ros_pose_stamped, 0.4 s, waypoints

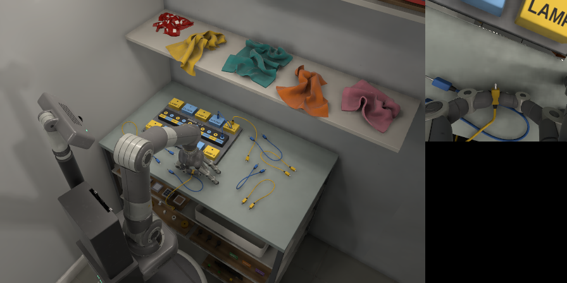R 423 125 3, 6 1 -100, 54 -84 3, 6, tips 0 -17 156, 30 113 166, 0 13 159, -30 117 163. Base. Camera -233 -691 1381, 46 48 -74, 73 -69 0
pose: {position: {x: 0.4230, y: 0.1252, z: 0.0034}, orientation: {x: 0.958, y: 0.284, z: 0.028, w: 0.005}}
gripper: {position: 0.0061}
thumb: {thumb_x: 0.0000, thumb_y: -0.0169, thumb_z: 0.1565}
index: {index_x: 0.0303, index_y: 0.1132, index_z: 0.1658}
middle: {middle_x: 0.0000, middle_y: 0.0125, middle_z: 0.1588}
ring: {ring_x: -0.0303, ring_y: 0.1173, ring_z: 0.1630}
base: {forward: 0.0000, left: 0.0000, turn_left: 0.000}

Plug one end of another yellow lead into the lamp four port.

pose: {position: {x: 0.4215, y: 0.1265, z: 0.0011}, orientation: {x: 0.958, y: 0.285, z: 0.024, w: -0.003}}
gripper: {position: 0.0000}
thumb: {thumb_x: 0.0000, thumb_y: -0.0050, thumb_z: 0.1497}
index: {index_x: 0.0303, index_y: 0.1248, index_z: 0.1561}
middle: {middle_x: 0.0000, middle_y: -0.0084, middle_z: 0.1468}
ring: {ring_x: -0.0303, ring_y: 0.1290, ring_z: 0.1533}
